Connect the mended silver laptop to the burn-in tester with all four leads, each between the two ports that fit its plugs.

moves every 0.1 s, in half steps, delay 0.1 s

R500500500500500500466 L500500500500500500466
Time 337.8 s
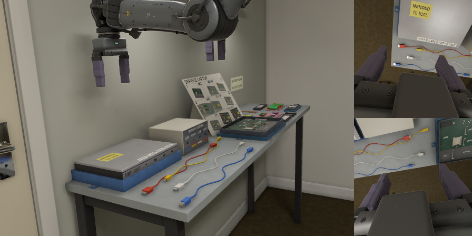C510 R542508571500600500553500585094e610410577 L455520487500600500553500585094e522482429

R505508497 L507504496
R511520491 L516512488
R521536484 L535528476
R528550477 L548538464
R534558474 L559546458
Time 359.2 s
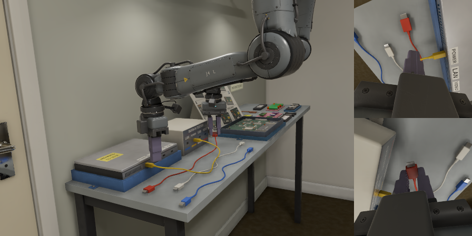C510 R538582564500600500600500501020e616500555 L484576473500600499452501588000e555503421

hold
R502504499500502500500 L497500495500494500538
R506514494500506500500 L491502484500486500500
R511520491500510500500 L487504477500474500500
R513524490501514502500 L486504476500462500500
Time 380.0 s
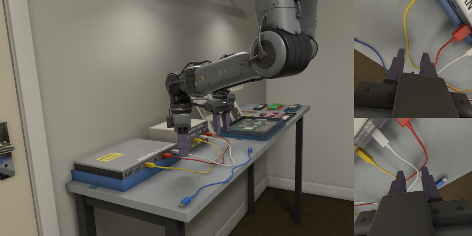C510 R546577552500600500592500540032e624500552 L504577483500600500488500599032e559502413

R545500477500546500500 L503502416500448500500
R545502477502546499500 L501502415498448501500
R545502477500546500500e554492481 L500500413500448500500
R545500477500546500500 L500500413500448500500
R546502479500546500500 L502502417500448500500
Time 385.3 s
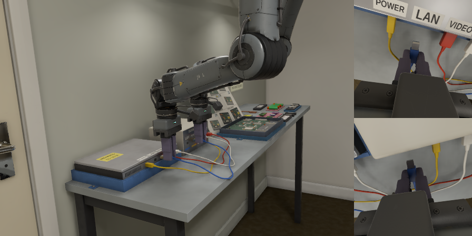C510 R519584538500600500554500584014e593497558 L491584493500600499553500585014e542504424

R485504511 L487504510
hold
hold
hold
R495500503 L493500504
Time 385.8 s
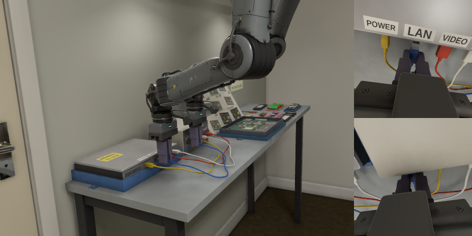C510 R518585539500600500553500585014e592496558 L490584494500600500553500585014e541504425

R490500506 L488500507
R484498509 L484500509
R484498509 L484500509
R484498512503500501500 L483498510501500502500
R478496514502500503500 L479496512502500503500
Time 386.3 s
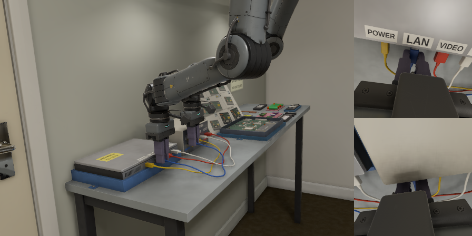C510 R515585541500600500553500585014e588495558 L487584496500600500553500585014e538504428

R477492515502500503500 L476494514
R475490516503502505500 L473492517503500505500
R477490515503502505500 L474490515
R477490515
hold
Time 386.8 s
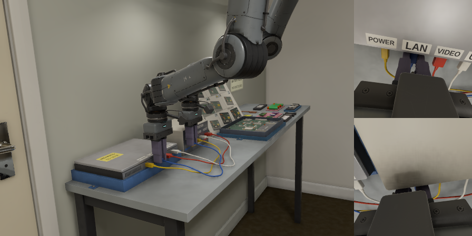C510 R513585542500600500553500585014e587495558 L485585497500600500553500585014e537503429

hold
R487494510501500502500 L488494507501498502500
R497498504500500500500e502500503 L497498502500498500500
R501500502e503498505 L500498500
R501500502 L502498499
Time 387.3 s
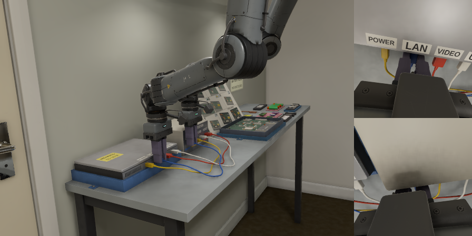C510 R513585542500600500553500585014e587495559 L485585497500600500553500585014e538503429

hold
hold
R497500504500500500511 L498498501500500500511
R496498505 L495498503
hold
hold
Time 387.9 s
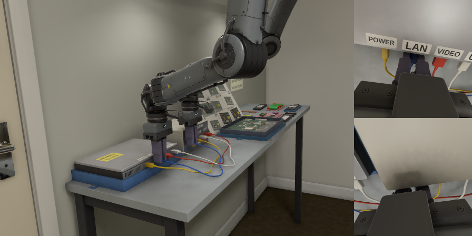C510 R513584542500600500553500585025e587495559 L485584497500600500553500585025e537503429

hold
hold
R499500498
hold
hold
R500500500
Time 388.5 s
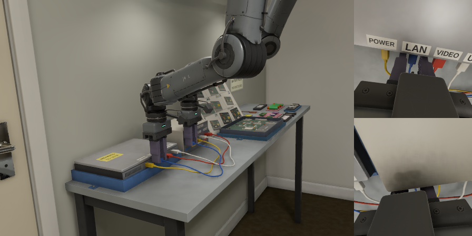C510 R513584542500600500553500585025e587495559 L485584497500600500553500585025e537503429

hold
R500498500 L500498500
R505486497 L505486497
R509476495 L509476495
R507484496e522516478 L509484495
Re528522459 L503494498
Re527522455
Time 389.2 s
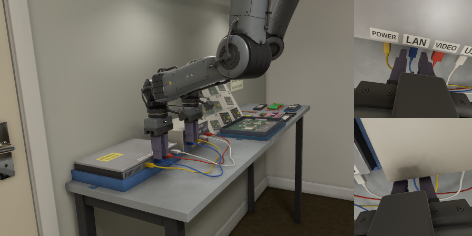C510 R514581541500600499553500585025e591498554 L486581497500600500553500585025e540504428

Re527518458
Re525516459
Re524512461
Re522510465
Re519508469
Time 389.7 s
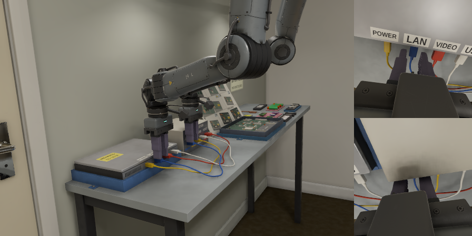C510 R514581541500600499553500585025e598502543 L486581497500600500553500585025e540504428

Re517508470
R505490497503500501540e521506472 L503490496500500500540
R518466495503500501540 L511466487500500500540
R530448492500500500540 L521448479500500500540
R536444494500500500540 L523444471500500500540
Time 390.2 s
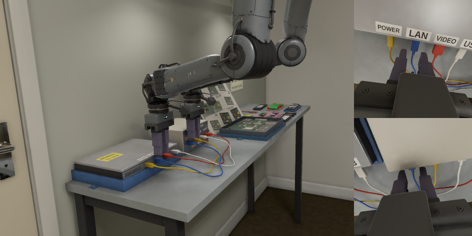C510 R519573540500600500553500585047e605503535 L489572493500600500553500585041e544504425

R537444496500500500530 L520444466500500500536
R537444497 L519446464
R537450500 L516450468
R530460500 L513460474
R518474499 L509474483
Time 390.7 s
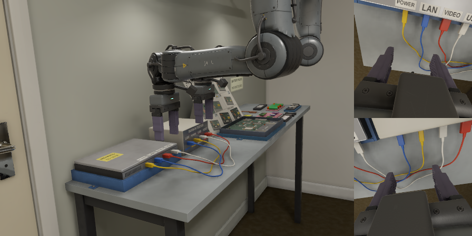C510 R528560540500600500553500585070e615504526 L493560485500600500553500585070e556503421

R507488501
L500498500
hold
hold
hold
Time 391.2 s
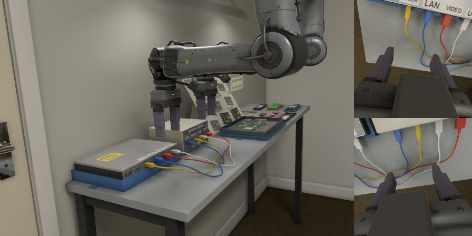C510 R529558540500600500553500585070e616504525 L494558484500600500553500585070e557503420

hold
hold
hold
hold
hold
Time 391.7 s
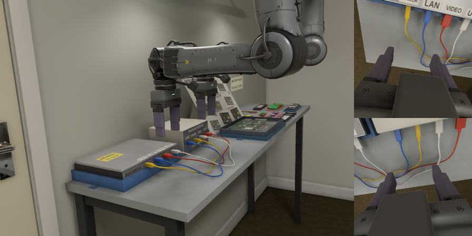C510 R528558540500600500553500585070e616504525 L494558484500600500553500585070e557503420

done
